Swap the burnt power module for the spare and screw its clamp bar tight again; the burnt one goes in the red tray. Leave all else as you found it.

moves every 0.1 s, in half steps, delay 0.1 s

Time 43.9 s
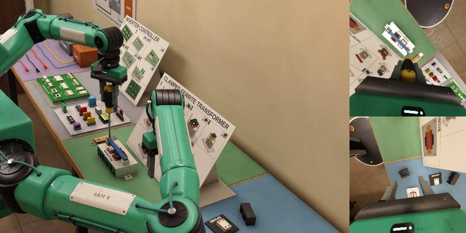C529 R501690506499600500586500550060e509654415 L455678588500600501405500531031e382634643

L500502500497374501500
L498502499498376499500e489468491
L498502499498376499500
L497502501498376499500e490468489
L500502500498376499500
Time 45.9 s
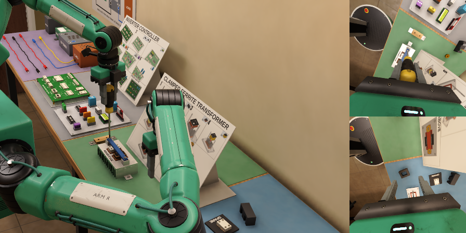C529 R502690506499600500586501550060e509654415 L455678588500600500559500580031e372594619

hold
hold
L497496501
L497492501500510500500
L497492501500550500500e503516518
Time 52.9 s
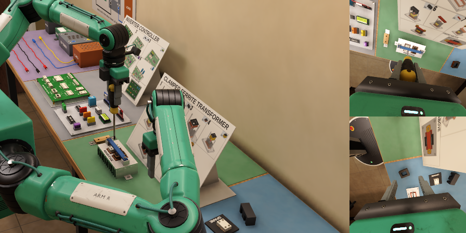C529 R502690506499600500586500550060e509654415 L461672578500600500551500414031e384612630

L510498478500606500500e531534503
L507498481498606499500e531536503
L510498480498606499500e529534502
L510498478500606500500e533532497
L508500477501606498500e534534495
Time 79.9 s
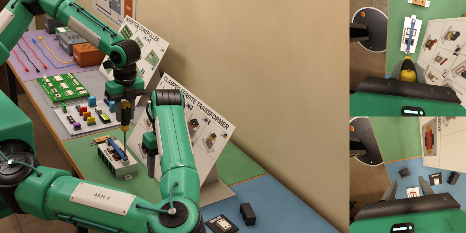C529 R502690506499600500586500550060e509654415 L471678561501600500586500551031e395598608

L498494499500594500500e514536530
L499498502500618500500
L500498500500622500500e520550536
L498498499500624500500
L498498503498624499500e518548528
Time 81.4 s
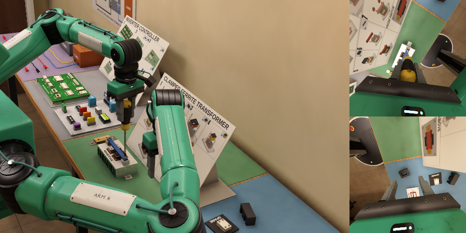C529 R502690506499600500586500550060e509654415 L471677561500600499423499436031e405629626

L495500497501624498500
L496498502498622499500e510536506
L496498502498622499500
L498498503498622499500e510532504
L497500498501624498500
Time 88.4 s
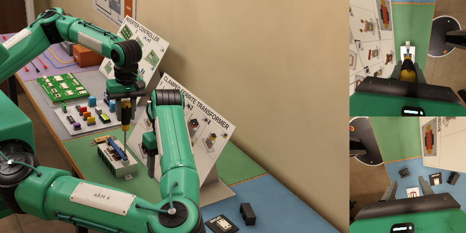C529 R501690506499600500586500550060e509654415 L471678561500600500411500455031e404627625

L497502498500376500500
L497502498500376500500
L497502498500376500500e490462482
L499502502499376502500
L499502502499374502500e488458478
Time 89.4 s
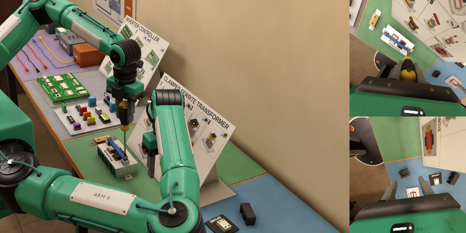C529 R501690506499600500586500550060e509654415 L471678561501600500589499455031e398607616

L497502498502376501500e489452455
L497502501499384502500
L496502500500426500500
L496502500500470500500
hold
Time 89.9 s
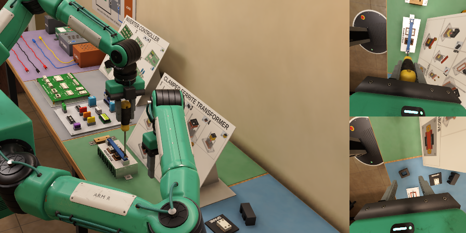C529 R502690506499600500586500550060e509654415 L471678560501600500587500549031e394597607

L497502501
R497498501498500499470
L496500500500494500500e502496489
L496498500500488500500
L497492498502490501500
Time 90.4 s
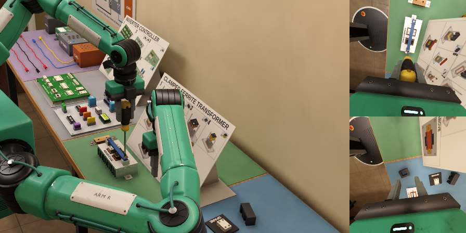C529 R502690506500600500586501550030e509654415 L471678561501600499585500553031e394596606

R496498502 L498482499
R486498517 L497466501500500500500
R474498540 L491450506
R461498565 L471436527
R453498581e529474588 L451428547500502500500
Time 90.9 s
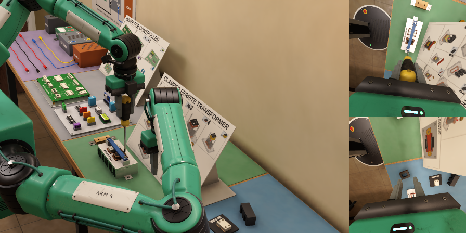C529 R499690509500600500586501550030e511653419 L470672561500600500582500557031e392594605

R447498590e527472598 L429442571e416484546
R445496593e523474605 L414462583500504500500e404492557
R445498593e520480610 L407482590e400504564
R447500594e512482612 L407492590e400516564
R448500593e505482610 L406498592500502500500e399524561
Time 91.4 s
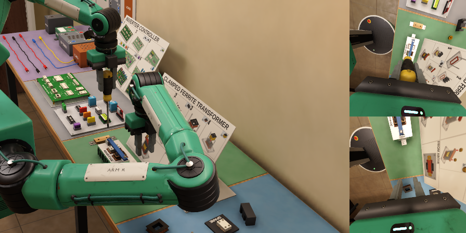C529 R487690532500600499586500550030e517646445 L453660578501600500584499555031e369591617

R446498591 L406500592500504500500e397530557
R446498591 L406498592e396536552
R446504591 L407498590502502501500e398548551
R449512591 L408498588502502501500e403570559
R451522587 L411500590501504503500
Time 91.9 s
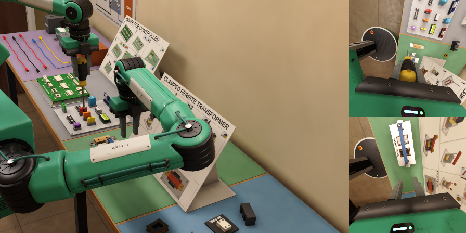C529 R473690556500600499586501550030e516642474 L429660602501600500585499553031e341599631

R456538576 L411500590
R464552560 L413498584500502500500
R478552534501500498500 L427498565
R491542513 L449498546502502501500e452536508
R499524502 L477496521e481510500
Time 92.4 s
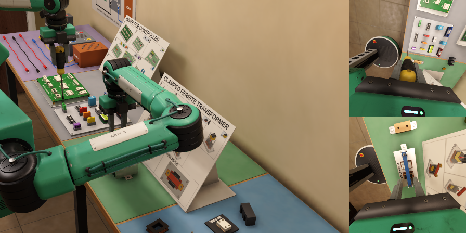C529 R463701574500600499586500550030e512646495 L407661624501600499586499551031e316618641

L494496506
hold
hold
hold
hold
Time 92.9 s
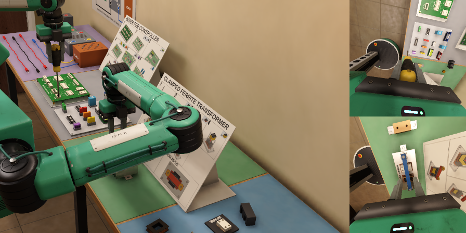C529 R463704575500600499586500550030e512647496 L404660627500600500586500550031e313619641

R502498494 L502496494
R503498492 L504496493
hold
hold
hold
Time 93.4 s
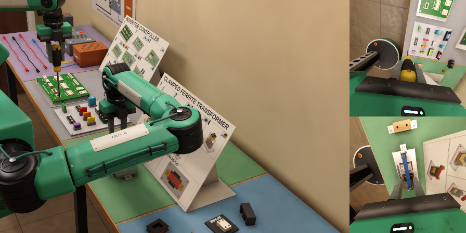C529 R463704574500600500586500550030e512647495 L404660626500600500586500550031e313619641

R499526497
R498552496502500501500
R498562496
R499552497
R499538497
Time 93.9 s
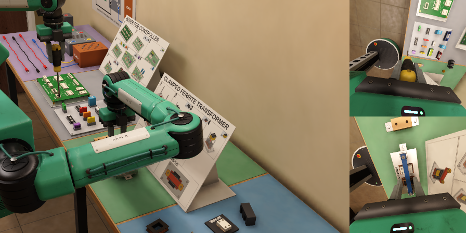C529 R463712574500600500586500550030e513652495 L404660626500600500586500550031e313619641

R498526496
R499514497
hold
hold
hold
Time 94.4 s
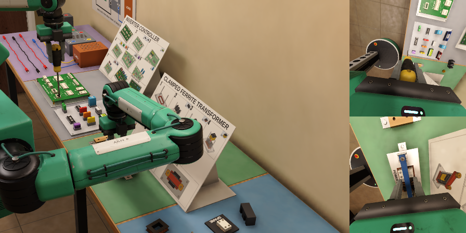C529 R463719574500600500586500550030e513656496 L404660626500600500586500550031e313619641

R499498497500500500470
hold
hold
hold
R499496497
R499492497
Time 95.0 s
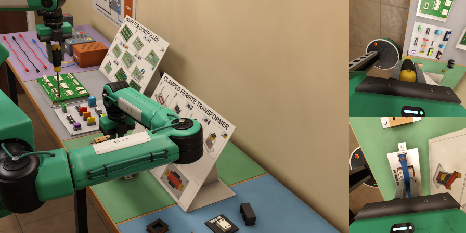C529 R463719574500600500586500550013e513655496 L404660626500600500586500550031e313619641

R499488497
R499488497
R499488497
R499488497
R501490498
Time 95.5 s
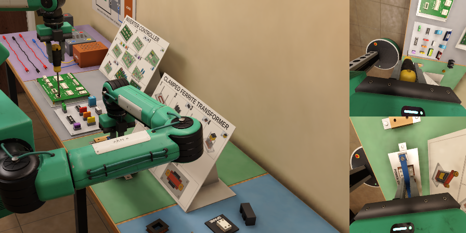C529 R463716574500600500586500550013e513654496 L404660626500600500586500550031e313619641

hold
hold
hold
R498480496
R493462493
R471458482
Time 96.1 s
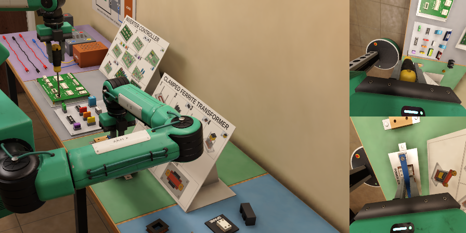C529 R463714574500600500586500550013e513653495 L404660626500600500586500550031e313619641

R448468469e495476504
R433486460e492480509
R430504458
R438534463
R453554473
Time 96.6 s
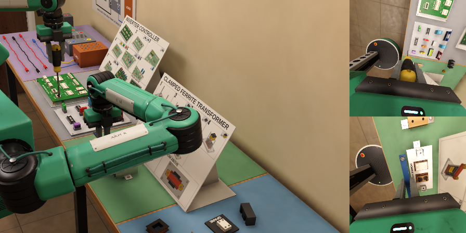C529 R450709566500600500586500550013e512648497 L404660626500600499586500550031e313619641

R473568483
R489570491
R498564496
R499556497
R501538498
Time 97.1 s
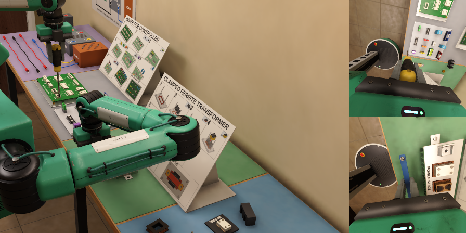C529 R444725563500600500586500550013e512657500 L404660626500600500586500550031e314619641

R501524498
R500512500
R499512497
hold
hold
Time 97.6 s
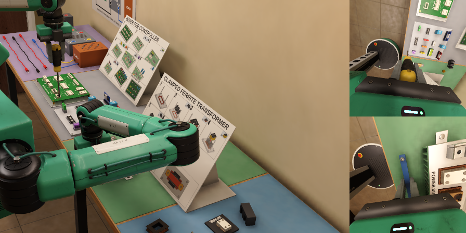C529 R444732563500600500586500551013e512661501 L404660626500600500586500550031e314619641

hold
R499506497500500500517
hold
hold
hold
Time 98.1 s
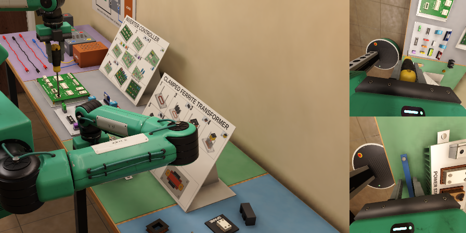C529 R443732562500600500586500551029e511661501 L404660626501600500586500550031e314619641

R506490499
R506466499
R501436498
R499414497e498448492
R513412501e501448484
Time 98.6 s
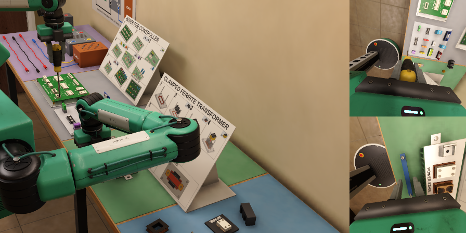C529 R444723563500600500586500550030e512658500 L404660627500600499586500550031e314619641

R540420509e507460471
R569442515e510478462
R589470521e514496459
R585498519e512512470
R566516516e509518482
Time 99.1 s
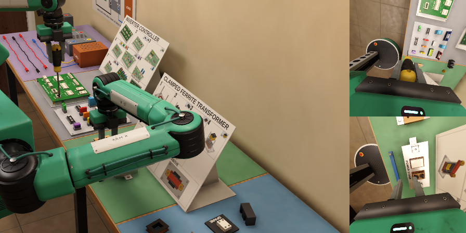C529 R459709567500600500586500550030e513649493 L404660626500600500586500550031e314619641

R540518509500500500500e505516492
Re502506497
R504500498
hold
hold
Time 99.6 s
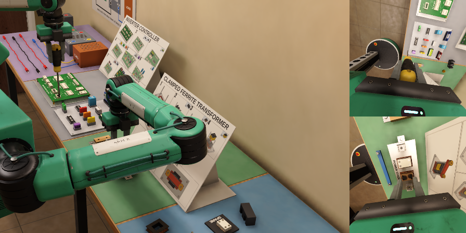C529 R466712569500600500586500550030e515651490 L404660626500600500586500550031e313619641

R498522496501500498528
R498544496
R498546496
R498530499
R498514499
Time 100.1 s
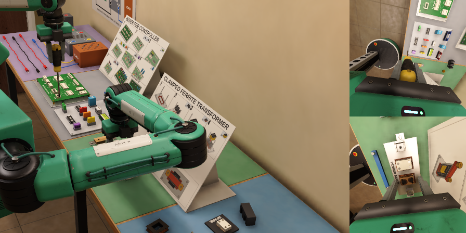C529 R466719569500600500586500550058e515655490 L404660626500600500586500550031e313619641

R499504497
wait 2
R499498497500502500460
R499498497500502500460
R499498497500500500460
R499498497500500500463
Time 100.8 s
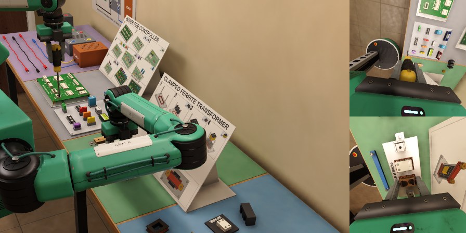C529 R466721569500600500587500550038e515656490 L404660626500600500586500550031e313619641

hold
hold
R501482498
R499454497502502501500
R506424480502510501500
R512408451500522500500
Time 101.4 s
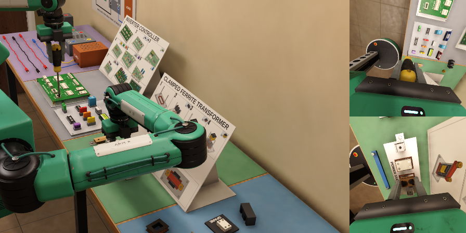C529 R466717569500600500587500549037e515654490 L404660626500600500586500550031e313619641

R524416418500532500500
R534442391500534500500e514470385
R539470376499536502500e511486367
R539486368497536501500e506502361
R542496368497534501500e498512351
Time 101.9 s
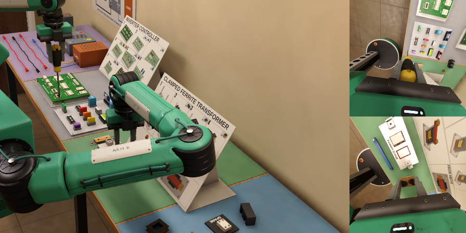C529 R473700548500600501597500525037e518645466 L404660626500600499586500550031e313619641

R542500368500534500500
R547500371500534500500
R555500376497536501500
R571500386497536501500
R586502396498534499500e446530373
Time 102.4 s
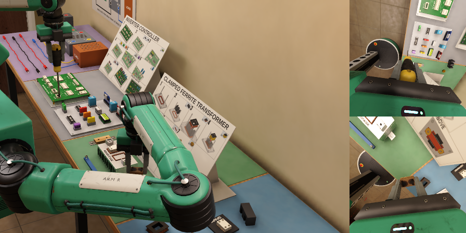C529 R485699515500600501600500494037e513651427 L404660626500600500586500550031e313619641

R600502407500534500500
R610500421500536500500
R619500433498536499500
R623500446498534499500
R627500453498534499500
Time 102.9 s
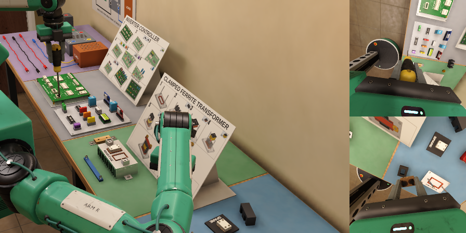C529 R511699493499600501593501464037e501659401 L404660626500600500586500550031e314619641

R629500454498536499500
R629500454498536499500
R629500454499534497500e509494513
R629502454499534497500e515490521
R628506456499534497500e521492530
